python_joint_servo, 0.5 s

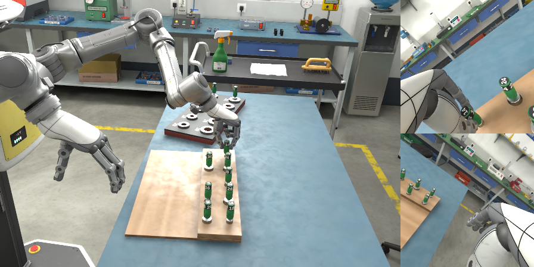R joints 51 94 -16 115 -91 87 -142, 495 -355 261, 0 0 -100, 100 0 0, 104, tips 9 -10 133, 25 112 135, 7 113 135, -11 113 131. L joints 101 57 -111 107 53 -53 96, 737 184 69, 5 1 -100, -99 -10 -5, 4, tips 16 -34 134, 19 -62 136, 7 -47 77, -11 -44 69. Torso joints 589. Base. Camera 795 -954 694, -12 88 -46, 99 15 3
right.servo_j([0.893, 1.635, -0.271, 2.005, -1.586, 1.518, -2.471])
right.gripper.move(0.104)
right.move_thumb(0.009, -0.010, 0.133)
right.move_index(0.025, 0.112, 0.135)
right.move_middle(0.007, 0.113, 0.135)
right.move_ring(-0.011, 0.113, 0.131)
left.servo_j([1.760, 0.990, -1.940, 1.869, 0.932, -0.919, 1.682])
left.gripper.move(0.004)
left.move_thumb(0.016, -0.034, 0.134)
left.move_index(0.019, -0.062, 0.136)
left.move_middle(0.007, -0.047, 0.077)
left.move_ring(-0.011, -0.044, 0.069)
torso.move(0.589)
base.move(0.000, 0.000, 0.000)

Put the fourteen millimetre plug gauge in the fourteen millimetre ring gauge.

right.servo_j([0.889, 1.637, -0.269, 2.007, -1.585, 1.515, -2.470])
left.servo_j([1.797, 1.002, -1.950, 1.877, 0.967, -0.917, 1.664])
left.gripper.move(0.000)
left.move_thumb(0.018, -0.054, 0.127)
left.move_index(0.021, -0.042, 0.128)
left.move_middle(0.007, -0.047, 0.071)
left.move_ring(-0.011, -0.045, 0.063)
torso.move(0.590)
